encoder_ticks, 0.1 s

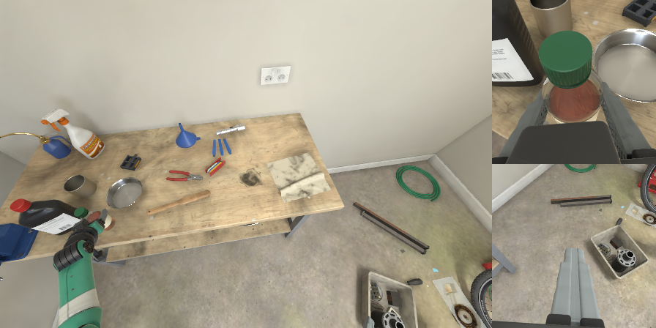R joints 52 -26 89 5 -13 -5, 173 -418 181, 48 -60 -64, -78 -63 0, 0. L joints 39 31 52 -1 -31 2, 469 578 300, 60 50 -63, 64 -77 0, 56. Torso joints 428. Base. Camera 270 2 988, 55 1 -83, 2 -100 0
2645,1752,3063,2102,1902,1988,0,2488,2400,2634,2035,1693,2066,56,428,0,0,2048

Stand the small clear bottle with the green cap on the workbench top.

2644,1752,3063,2098,1903,1993,0,2490,2400,2632,2037,1694,2064,52,428,0,0,2048
